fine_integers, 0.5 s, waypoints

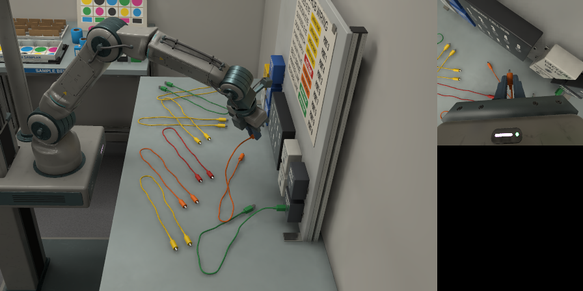R 673 -122 183, 31 30 -90, 67 -74 -1, 12. Base. Camera 494 -1257 968, 5 81 -59, 100 -3 4
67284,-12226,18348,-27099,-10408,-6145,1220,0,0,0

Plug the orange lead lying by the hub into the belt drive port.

66536,-26720,16256,-29759,-2056,-8484,0,-7,0,-1
